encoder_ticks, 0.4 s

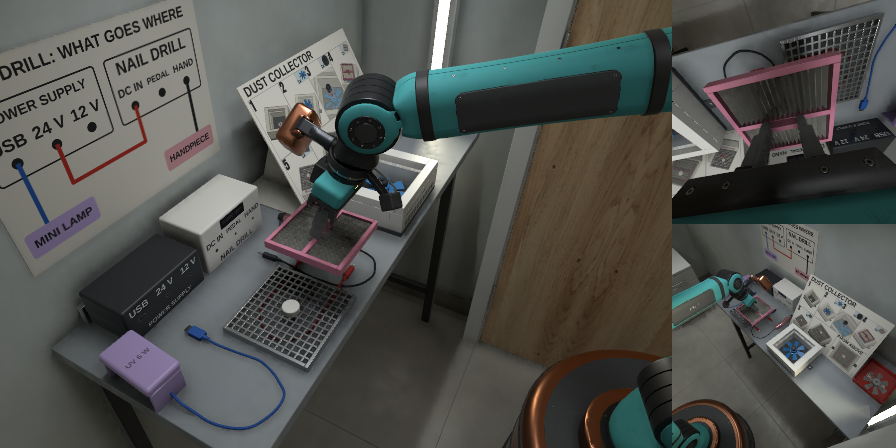R joints -1 0 104 -6 57 19, 728 -2 134, 33 -8 -94, 26 97 1, 35. Camera 564 585 621, 18 -76 -63, -97 -23 -1
2031,2050,3228,1981,2695,2265,35

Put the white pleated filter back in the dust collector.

2161,2036,3242,2024,2695,2121,0
